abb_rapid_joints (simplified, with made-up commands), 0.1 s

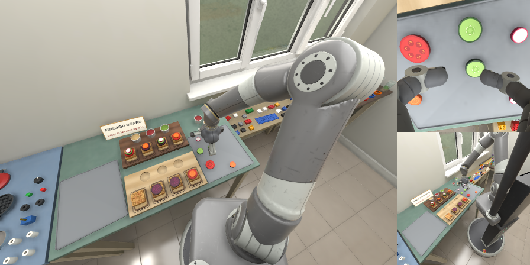R joints 24 27 46 127 -44 43 21, 468 120 71, 3 1 -100, 97 22 3, 42, tips 0 -33 158, 30 119 162, 0 32 160, -30 124 157. Torso joints 766. Base. Camera 14 160 778, 61 2 -79, 4 -100 0
MoveAbsJ [24.5,26.7,46.2,126.8,-43.9,42.9,21.2], v10, fine, tool0;
g_MoveTo 41.9;
Set_thumb [0.0,-33.4,157.7];
Set_index [30.3,119.2,161.8];
Set_middle [0.0,31.8,160.0];
Set_ring [-30.3,124.5,157.2];
Set_torso [766.0];
Set_base [0.0,0.0,0.0];

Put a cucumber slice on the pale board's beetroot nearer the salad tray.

MoveAbsJ [23.9,30.8,43.4,123.6,-46.9,42.8,18.1], v200, fine, tool0;
g_MoveTo 43.7;
Set_thumb [0.0,-34.6,157.8];
Set_index [30.3,122.2,158.8];
Set_middle [0.0,32.5,159.9];
Set_ring [-30.3,124.6,157.6];
